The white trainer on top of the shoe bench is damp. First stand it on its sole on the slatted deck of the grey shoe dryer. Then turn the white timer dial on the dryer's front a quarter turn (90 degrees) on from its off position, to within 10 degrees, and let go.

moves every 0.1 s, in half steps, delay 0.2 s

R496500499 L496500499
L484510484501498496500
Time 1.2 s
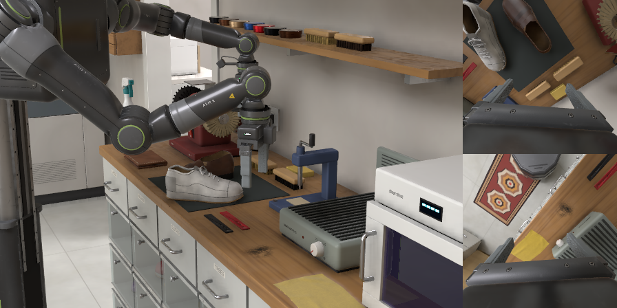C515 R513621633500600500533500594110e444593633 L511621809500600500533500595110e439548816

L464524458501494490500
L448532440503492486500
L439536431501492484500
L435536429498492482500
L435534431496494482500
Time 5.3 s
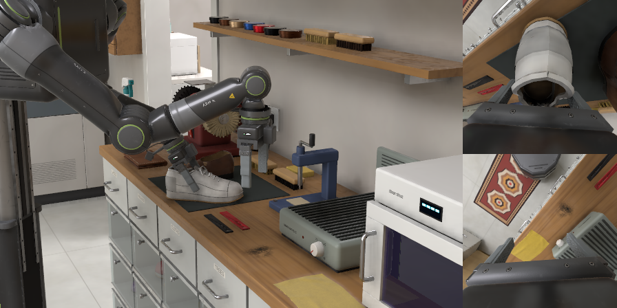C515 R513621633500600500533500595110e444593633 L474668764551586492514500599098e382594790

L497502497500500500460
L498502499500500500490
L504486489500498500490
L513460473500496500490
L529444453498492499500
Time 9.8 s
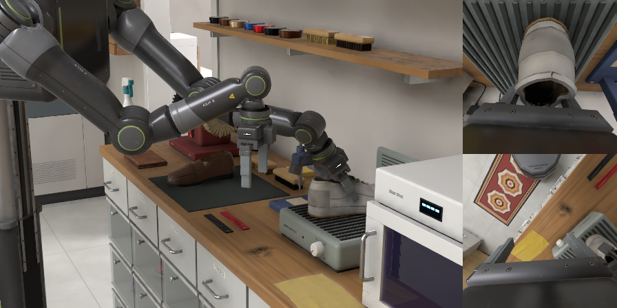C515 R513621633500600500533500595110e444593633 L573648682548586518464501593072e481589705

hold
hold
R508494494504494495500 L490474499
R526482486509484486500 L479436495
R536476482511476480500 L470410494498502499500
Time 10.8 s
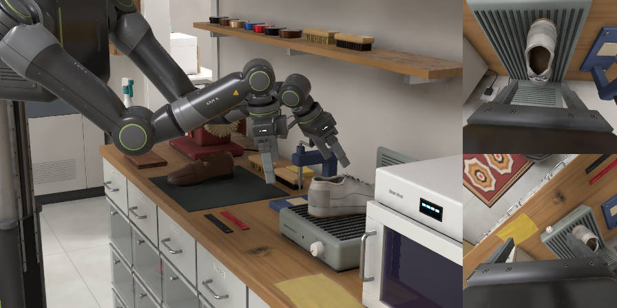C515 R525614629519597513507486599110e446591624 L563620683554584510468509594089e473599711

R526480505503480473500 L456402525482512485500
R525482506501480473500 L454402523484512486500
R525482508501480473500 L455404521484512486500
R521482511501480473500 L455404521482514485500
R520482511499480472500 L454404523481514487500
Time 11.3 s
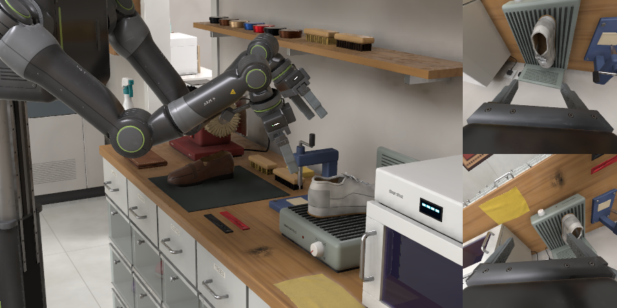C515 R532608630538591519486485598110e446592623 L552595689564576491481527594089e470603720

R518480515499480472500 L454402524481512487500
R518480517501482473500 L454400524482512485500
R514482520501482473500 L452400522482512485500
R514484522497484472500 L453402520482512485500
R511484525495486471500 L456408519481512487500
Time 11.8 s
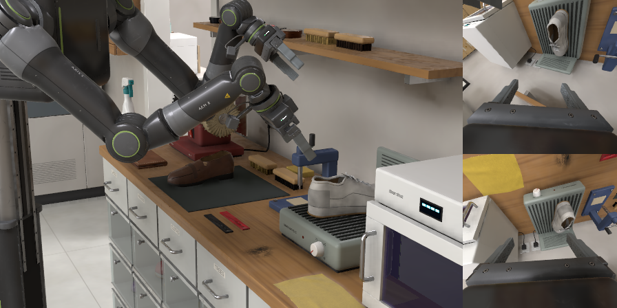C515 R539603634555578528464492593110e443594623 L540568695572563471497545589089e478598739

R504488520495492477500 L468434514486510491500
R499494508 L484470505
hold
hold
hold
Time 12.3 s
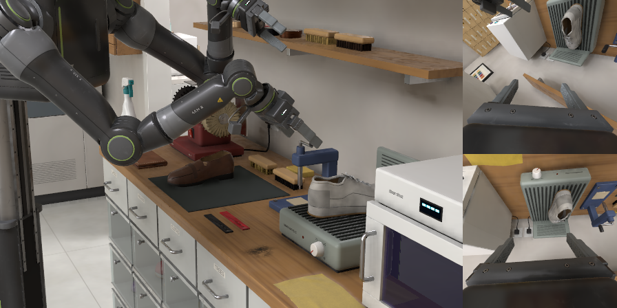C515 R541600639566568531456502590110e440598627 L532551700574553459507554584089e484583760

hold
hold
R492500504 L492500504
hold
hold
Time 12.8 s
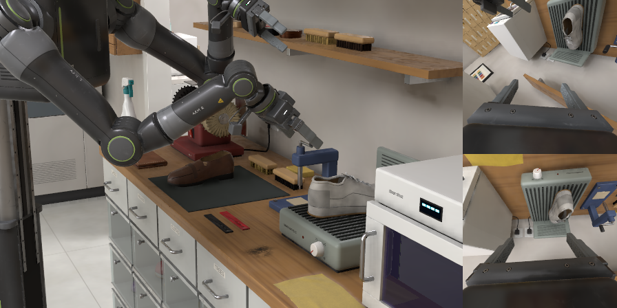C515 R541600639566568531456502590110e440598627 L533551699574553459507554584089e484583760

R497502497
hold
hold
R496506499 L496504501
R496514499e506510494 L496512501e504512495
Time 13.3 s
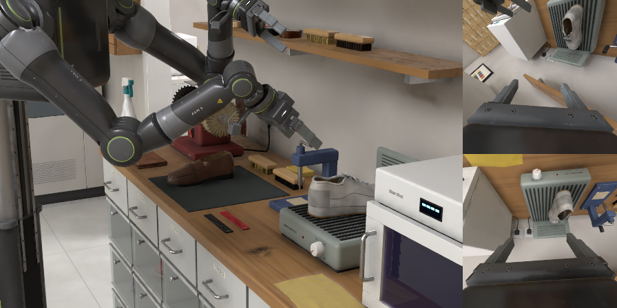C515 R541600639566568531456502590110e440598628 L532551699574554459507554584089e484583761

R496524499e506520494 L496524499e506524494
R496532499e506528494 L497532497e504532493
R498540499e506532496 L497540497e502538494
R496548499e504538495 L496548499e497546497
R496548499e501538496 L496550499e497546497
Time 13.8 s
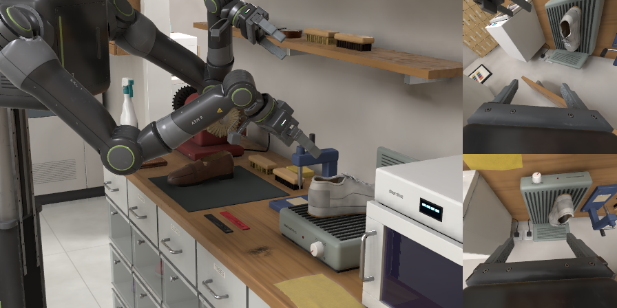C515 R541606639566568531456502590110e439603628 L532557699574553459507554584089e484588761

R496542499e504536495 L496542499e501542496
R496542499e504536495 L496540499e501540496
R496540499e506534496 L496538499e503536497
R496540499e506534496 L496540499e503538497
R498538499e506534494 L496538499e506536496
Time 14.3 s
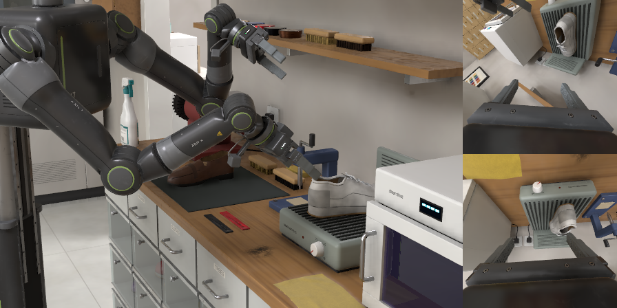C515 R541620639566568531456502590110e439617628 L532571699574553459507554584089e483603761

R498540499e506536494 L496540499e504538495
R496542499e506536496 L496542499e501540496
R496540499e504536495 L496540499e503538497
R496540499e506536496 L496540499e503538497
R496540499e506536494 L496540499e504538495
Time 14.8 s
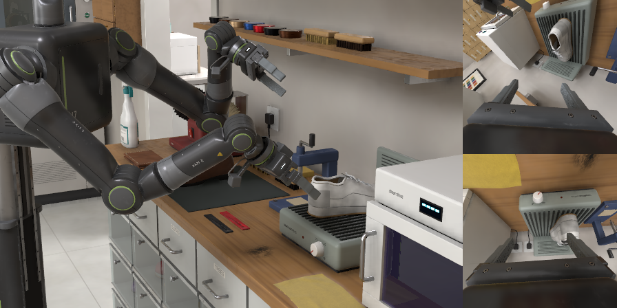C515 R541631639566568531456502590110e439628628 L532582699574553459507554584089e483614761

R498540499e506536496 L498540499e504538495
R498540499e506536496 L498540499e503538497
R496542499e506536496 L496540499e503538497
R496540499e506536496 L496540499e504538495
R496540499e506536496 L496540499e504540495
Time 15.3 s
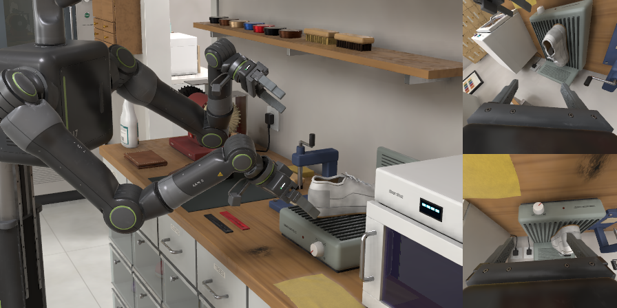C515 R541641639566568531456502590110e439637628 L532593699574553459507554584089e483623761

R498540499e506536496 L496542499e503540497
R498542499e506536496 L496542499e503540497
R496542499e504536495 L496540499e503538497
R496540499e504536495 L498538499e504538495
R496534499e506534494 L496534499e508534496
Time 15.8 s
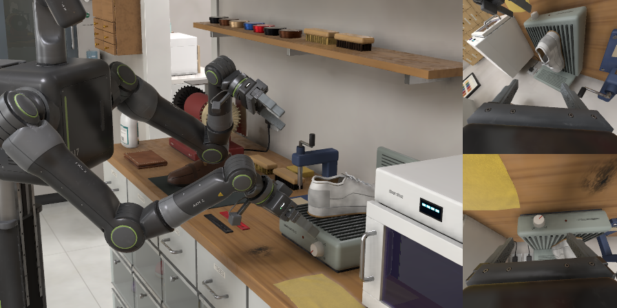C515 R541654639566568531456502590110e439651628 L532605699574553459507554584089e483637761

R498526499e511530493 L496526499e512526496
R498516499e508516494 L498516499e508514496
L498508499
hold
hold
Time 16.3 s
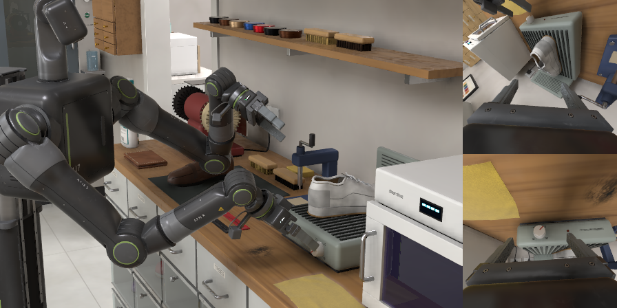C515 R541660639566568531456502590110e440658627 L532611699574553459507554584089e485643761

hold
hold
R513518504500500500460
R527530509499500497460
R530534512497500497460
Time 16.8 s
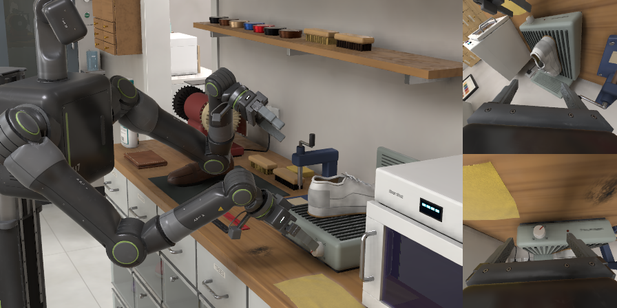C515 R541660639566568531456502590110e440658627 L532611699574553459507554584089e484643761

R528532512495500496500
R524526510493500496460
R518520508493500496460
R507512504494500498470
hold
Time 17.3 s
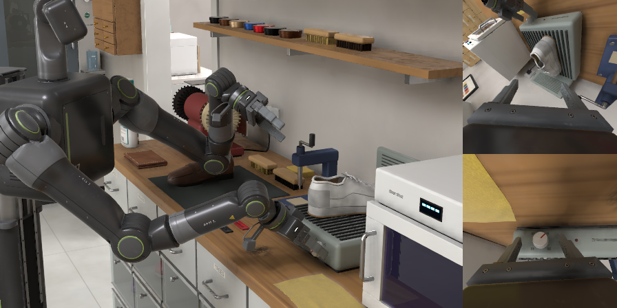C515 R550669643568568528456508589063e442655629 L532611699574553459507554584089e484643761

R496502499
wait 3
R499502497
hold
R499500497
hold
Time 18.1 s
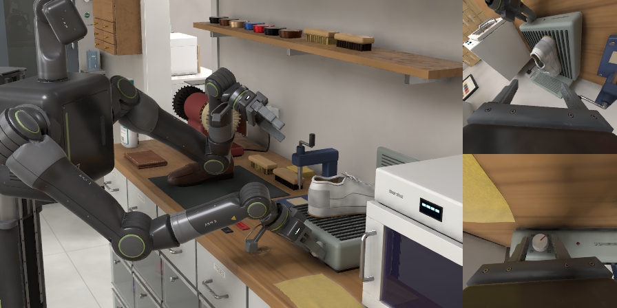C515 R550670643568568527456509589047e442655630 L532611699574553459507554584089e484643761

hold
hold
R496500499501500498460
R496500499501500498460
R496502499500500500460
R498502499500500500460
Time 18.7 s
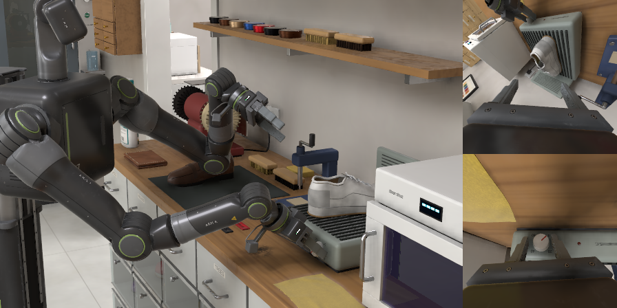C515 R550670642569568527456509589047e442655629 L532611699574553459507554584089e484643761

R499500497500500500490
R499500497500500500490
R498500499507500504490
R496500501520500509500
R495502503529500514500
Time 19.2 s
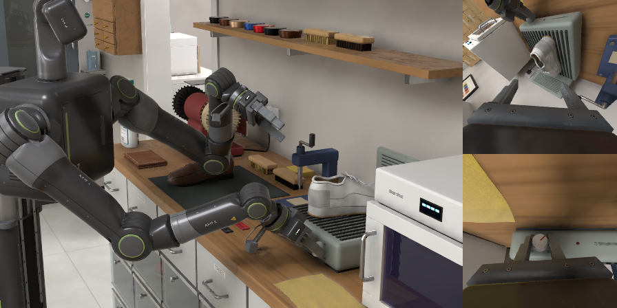C515 R550670643568568527456509589035e442655630 L532611699574553459507554584089e484643761

R495502503531500515500
R495502503533500515500
R495502503532500517500
R495502503530500517500
R495500503530500517500
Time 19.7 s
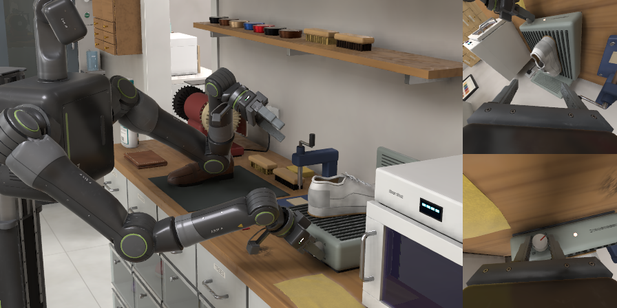C515 R550670643560566545457480588035e446652622 L532611699574553459507554584089e484643761

R495500503533500515500
R495500503533500515500
R495500503530498517500 L496500499
R495500503530498517500
R495500503531500515500
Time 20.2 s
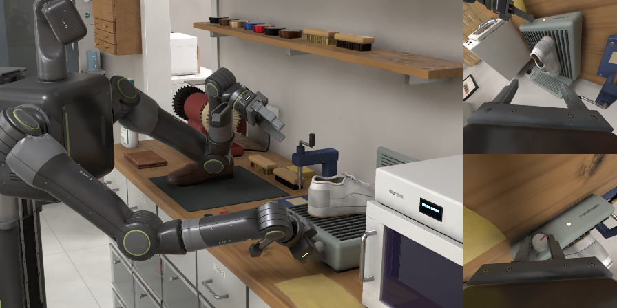C515 R550669644549557566463445575035e450646613 L532611699574553459507554584089e484643761

R497500503531500515500
R497500503523500512500
R497500503511500506500
hold
hold
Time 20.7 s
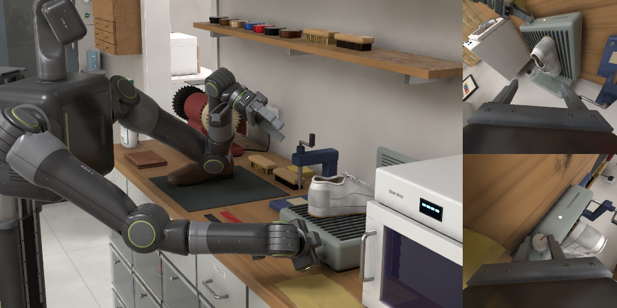C515 R550669644543544579471424558035e453641609 L532611699574553459507554584089e484643761

R497500501498500499512
hold
hold
hold
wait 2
R494500498496500499500 L496500499
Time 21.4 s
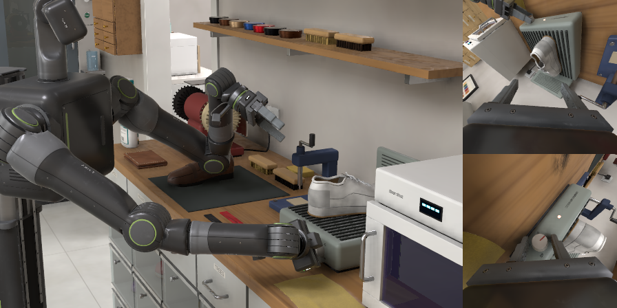C515 R550669645542544579472423557047e453640609 L532611699574553459507554584089e484643761

R493500496485500493500
R492500493473500487500
R493500496468500483500
R496500499468500483500
R499502497467500485500
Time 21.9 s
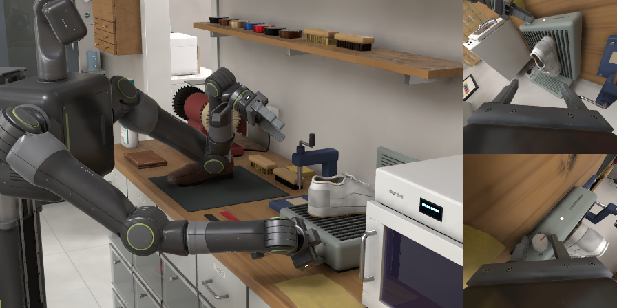C515 R549669644545550574468432566047e451644610 L532611699574553459507554584089e484643761

R499502497465500484500
R496502499466500482500
R496500499468500483500
R499500497467500485500
R499500497467500485500
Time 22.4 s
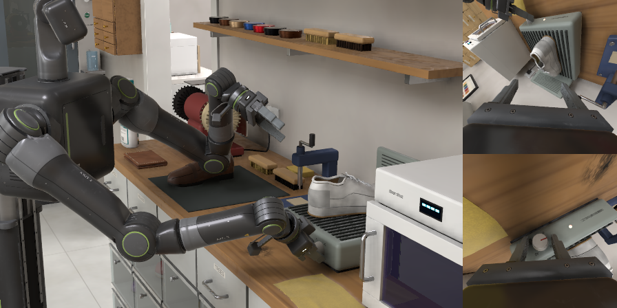C515 R549669643554563555459462583047e447650617 L532611699574553459507554584089e484643761

R499502497466500482500
R498502499466500482500
R498500499467500485500
R497500497469500485500
R497500497482500490500
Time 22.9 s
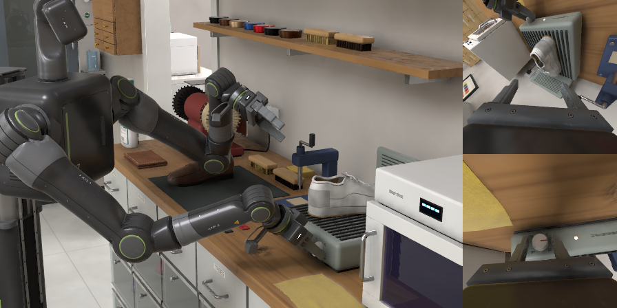C515 R550669643565568534455498589047e443654626 L532611699574553459507554584089e484643761

R498502499495502496500 L497500497
hold
hold
hold
hold
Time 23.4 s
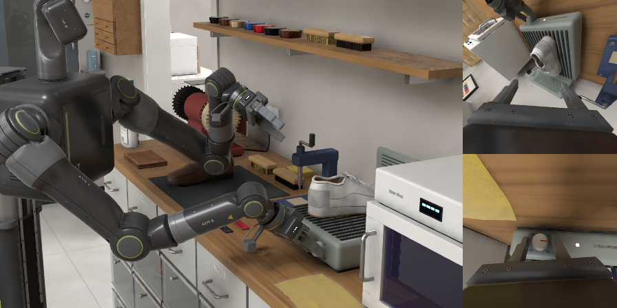C515 R550669643570567524456514589047e441656632 L532611699574553459507554584089e484643760

hold
R496500499
hold
hold
hold
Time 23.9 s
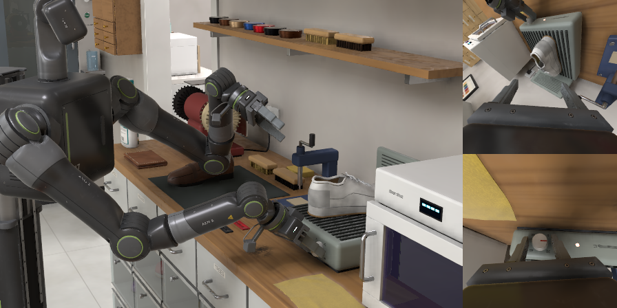C515 R550669643570567524456514589047e441656632 L532611699574553459507554584089e484643760

hold
R498500499500500500460
R498500499500500500460
R496500499500500500460
hold
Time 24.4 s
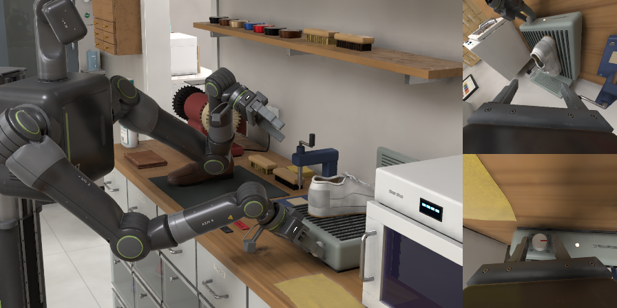C515 R550669643570567524456514589047e441656632 L532611699574553459507554584089e484643760

R498500499500500500462
hold
R498500499502500501500
R498500499513500506500
R498500499523500512500
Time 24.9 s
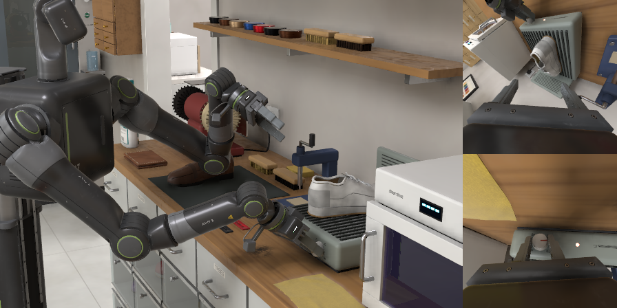C515 R550669643570568524456514589033e441656632 L532611699574553459507554584089e484643760

R498500499529500514500
R498500499530500512500
R498500499530500512500
R498500499529500514500
R498500499529500514500
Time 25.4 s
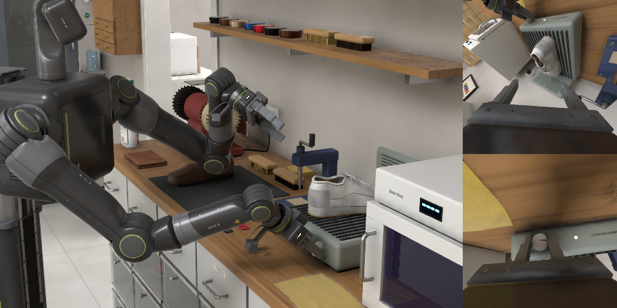C515 R549669643562568540456488589033e445653623 L532611699574553459507554584089e484643761

R498502499531500515500
R498502499531500515500
R498502499529500514500
R498502499529500514500
R498502499529500514500
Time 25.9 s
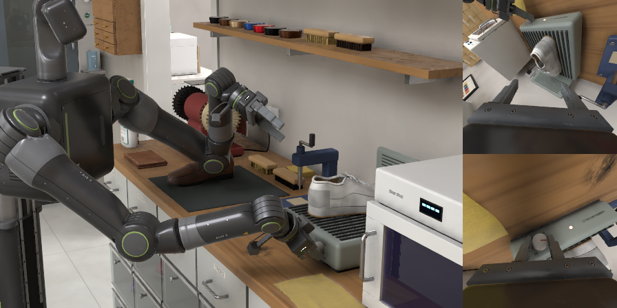C515 R549669643552561559460457581033e448648615 L532611699574553459507554584089e484643761

R498502499529500514500
R498502499527500513500
R498502499516500508500
hold
hold
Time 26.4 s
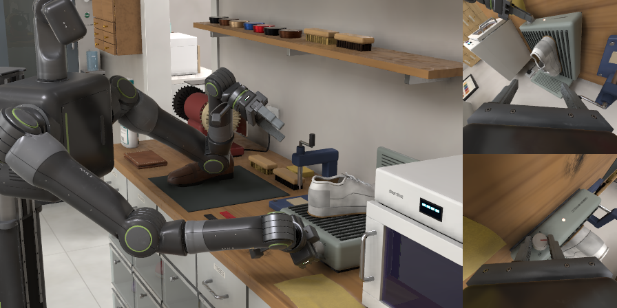C515 R549669643545551573467433567033e451644610 L532611699574553459507554584089e484643761

R498502499505500504500
R498502499511500506500
R498502499509502503500
hold
hold
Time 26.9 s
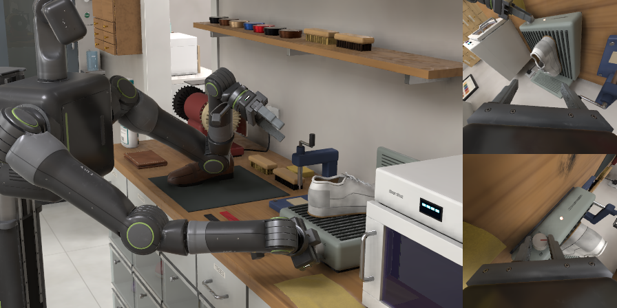C515 R549669643543547577469428562033e452642609 L532611699574553459507554584089e484643761

R498502499498500499514
hold
hold
hold
hold
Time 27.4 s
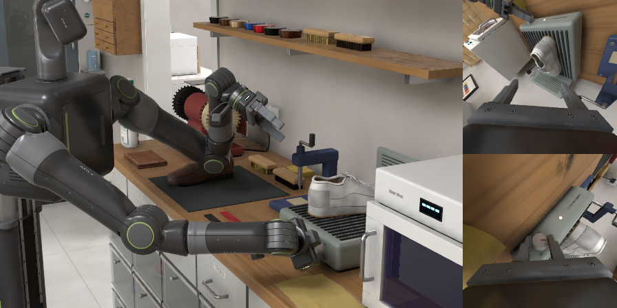C515 R549669643543547577469427561046e452642609 L532611699574553459507554584089e484643761

hold
R493498496
R478484478501498496500
R461470459503494492500
R446460452503492491500
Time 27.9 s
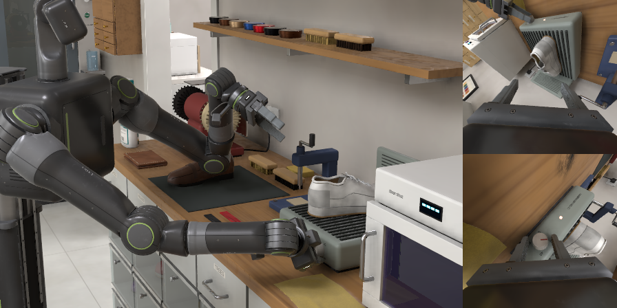C515 R549668643543546577469427561047e452642609 L532611699574553459507554584089e484643761

R438454458504492489500
R434456463502492488500
R441462467501492490500
R464478481503494492500
R487494494
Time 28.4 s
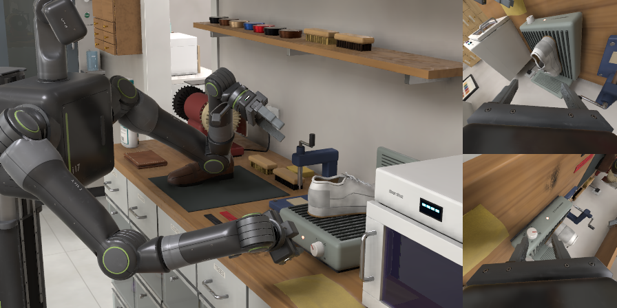C515 R534657631543541581458430558047e441653600 L532611699574553459507554584089e484643761

R498500499
hold
hold
hold
hold
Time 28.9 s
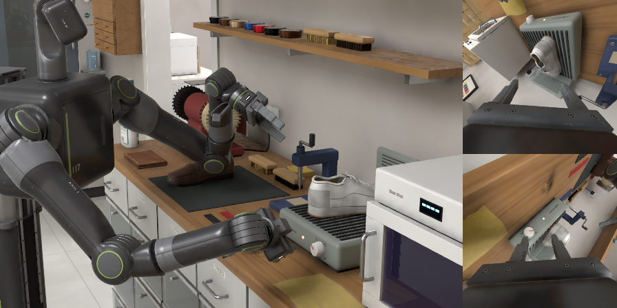C515 R531655629542539582455430556047e439654598 L532611699574553459507554584089e484643761

hold
hold
hold
hold
hold
